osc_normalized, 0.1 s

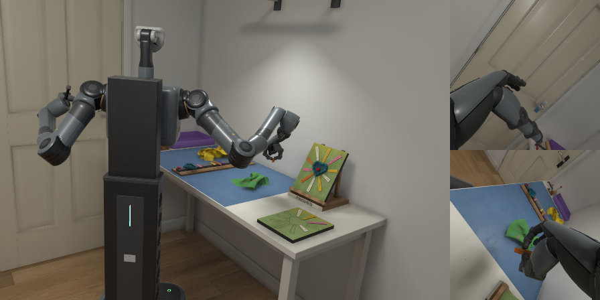R 228 -586 186, 7 -25 -97, 62 77 -15, 0, tips 17 36 107, 25 59 109, 6 45 63, -14 42 57. L 365 422 381, 91 -40 -12, -41 -90 -11, 96, tips 17 13 122, 29 -106 123, 6 -107 125, -18 -107 121. Camera -1472 -352 683, 96 0 -27, 3 -100 8

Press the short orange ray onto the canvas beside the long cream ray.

[-0.161, -0.041, -0.039, 0.021, 0.080, 0.126, 1.00, 0.000, 0.000, 0.000, 0.000, 0.000, 0.000, 0.000, 0.000, 0.000, 0.000, 0.000, 0.000, 0.000, 0.000, 0.000, 0.000, 0.000, 0.000, -1.00, 0.000, 0.000, 0.000, 0.000, 0.000, 0.000, 0.000, 0.000, 0.000, 0.000, 0.000, 0.000]
